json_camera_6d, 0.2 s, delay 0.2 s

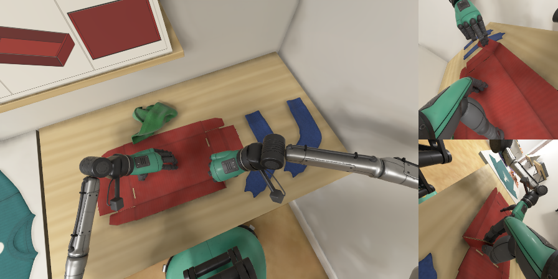R 36 101 615, -7 14 99, -94 31 -11, 0, tips 16 38 123, 21 50 124, 7 50 125, -10 43 56, -22 42 51. L -173 112 668, 2 35 93, -93 35 -11, 96, tips 15 11 122, 21 -106 124, 4 -106 126, -13 -107 122, -28 -104 102. Base. Camera 676, 0 -38 -93
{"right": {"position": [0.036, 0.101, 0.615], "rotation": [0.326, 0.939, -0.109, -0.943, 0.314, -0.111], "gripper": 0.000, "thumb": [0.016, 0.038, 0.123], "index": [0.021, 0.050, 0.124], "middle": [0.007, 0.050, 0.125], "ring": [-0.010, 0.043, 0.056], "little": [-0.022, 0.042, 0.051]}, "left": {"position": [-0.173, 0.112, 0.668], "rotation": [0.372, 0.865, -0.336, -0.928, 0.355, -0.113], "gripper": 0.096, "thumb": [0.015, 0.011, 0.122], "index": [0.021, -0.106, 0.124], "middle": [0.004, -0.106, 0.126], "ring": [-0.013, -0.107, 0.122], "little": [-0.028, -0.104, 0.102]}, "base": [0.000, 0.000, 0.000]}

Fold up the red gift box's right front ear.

{"right": {"position": [0.034, 0.096, 0.619], "rotation": [0.322, 0.937, -0.135, -0.944, 0.308, -0.114], "gripper": 0.000, "thumb": [0.019, 0.069, 0.107], "index": [0.020, 0.038, 0.117], "middle": [0.004, 0.032, 0.114], "ring": [-0.010, 0.043, 0.056], "little": [-0.022, 0.042, 0.051]}, "left": {"position": [-0.174, 0.121, 0.683], "rotation": [0.372, 0.857, -0.355, -0.928, 0.343, -0.145], "gripper": 0.087, "thumb": [0.017, 0.009, 0.123], "index": [0.021, -0.106, 0.124], "middle": [0.004, -0.101, 0.127], "ring": [-0.013, -0.107, 0.122], "little": [-0.028, -0.104, 0.102]}, "base": [0.000, 0.000, 0.000]}
